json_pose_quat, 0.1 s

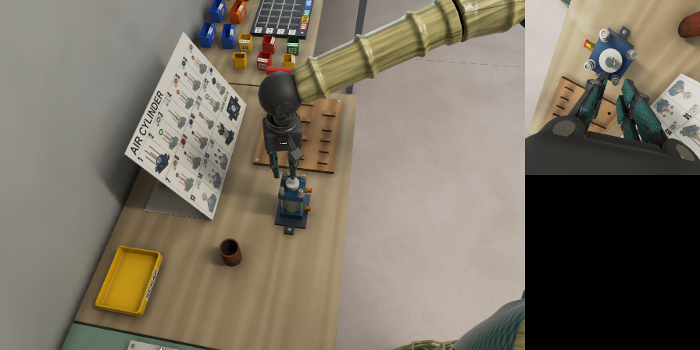R 685 -203 147, -1 0 -100, 82 57 0, 26. Base. Camera 403 276 921, 33 -46 -83, -86 -51 -7
{"arm": {"position": [0.685, -0.203, 0.147], "rotation": [0.004, -0.466, -0.885, 0.000], "gripper": 0.026}, "base": [0.000, 0.000, 0.000]}

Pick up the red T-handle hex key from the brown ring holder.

{"arm": {"position": [0.684, -0.202, 0.160]}}
